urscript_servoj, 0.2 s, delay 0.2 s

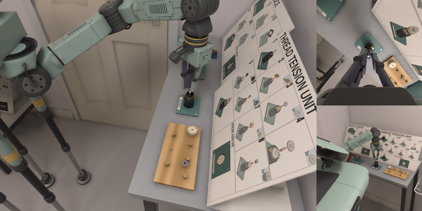R joints -38 108 75 84 73 107 97, 758 -60 97, 0 0 -100, 54 -84 0, 14. Torso joints 593. Camera 642 -589 529, 1 71 -70, 100 -4 -2
servoj([-0.6634, 1.8815, 1.3004, 1.4613, 1.2798, 1.8616, 1.6847])
rq_move(225)
set_torso([0.593])

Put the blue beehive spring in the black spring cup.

servoj([-0.6682, 1.8696, 1.3084, 1.4775, 1.2875, 1.8491, 1.6789])
rq_move(231)
